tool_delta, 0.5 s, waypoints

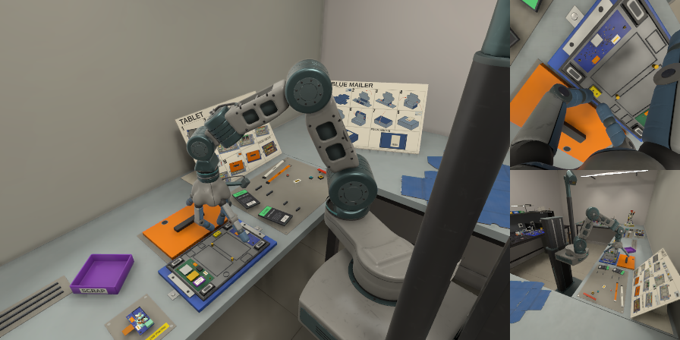R -143 589 685, 0 100 0, -68 0 -73, 13, tips 0 -16 158, 124 0 138, 0 16 157, -124 0 138. Base. Camera 1473, -2 52 86, 100 4 0

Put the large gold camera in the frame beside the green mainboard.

R500500493500500500509t500493499i496500504m500505500r510500508
